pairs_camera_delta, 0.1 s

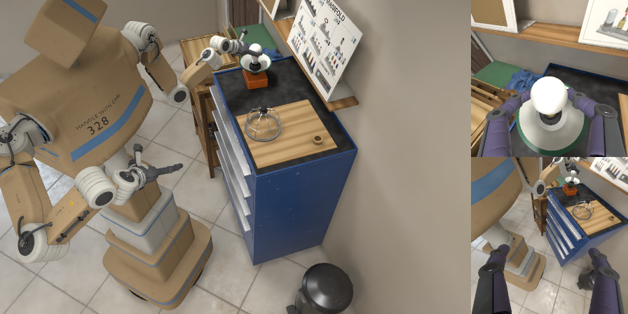R -242 22 1106, 16 -22 96, 99 8 -14, 126, tips 0 -74 146, 0 74 147. L 90 -496 1686, 66 -12 74, 65 59 -48, 52, tips 0 34 146, 0 -35 146. Base. Camera 1227, -3 -61 -79

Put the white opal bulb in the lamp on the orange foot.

R: position x=+0 y=+0 z=+0 | L: position x=+0 y=+3 z=+3 grip=-15 thumb thumb_x=+0 thumb_y=-18 thumb_z=-4 index index_x=+0 index_y=+27 index_z=-7 | base forward=+0 left=+0 turn_left=+0.0
